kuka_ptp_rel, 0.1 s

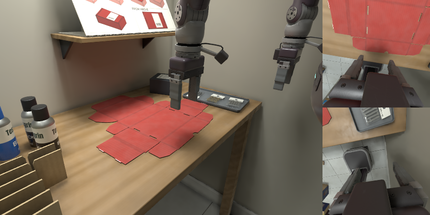R joints 38 20 32 124 -1 4 -37, 259 -349 140, 0 0 -100, 0 -100 0, 94. L joints -26 44 12 99 0 24 26, 426 11 133, 1 0 -100, 0 -100 0, 73. Torso joints 751. Base. Camera 130 446 347, 60 -68 -41, -75 -67 2

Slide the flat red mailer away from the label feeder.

R: PTP_REL {A1 -4.87, A2 2.27, A3 -0.89, A4 -1.60, A5 0.57, A6 0.22, A7 4.31}
L: PTP_REL {A1 2.98, A2 1.61, A3 -0.23, A4 -1.89, A5 -0.32, A6 0.31, A7 -2.66}
L: GRIP(53.0)
